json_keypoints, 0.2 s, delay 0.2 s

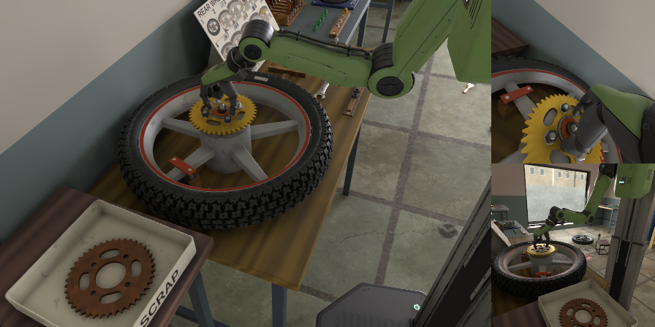R 552 -249 176, -1 -3 -100, 97 -23 0, 32, tips 15 14 125, 15 79 126, 6 44 75, -10 40 66. Base. Camera 287 535 777, 19 -69 -70, -98 -21 -6
{"arm": {"points": [553.4, -244.6, 296.2, 527.1, -242.7, 176.3, 577.7, -254.7, 176.3], "thumb": [15.1, 14.4, 124.7], "index": [14.5, 79.1, 125.7], "middle": [6.2, 43.6, 74.5], "ring": [-10.0, 40.2, 66.2]}, "base": [0.0, 0.0, 0.000]}

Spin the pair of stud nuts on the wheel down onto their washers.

{"arm": {"points": [553.8, -236.5, 295.4, 528.3, -232.4, 175.3, 578.9, -244.4, 175.4], "thumb": [15.1, 14.2, 123.9], "index": [14.4, 79.0, 125.8], "middle": [6.1, 43.6, 74.7], "ring": [-9.9, 40.2, 66.5]}}
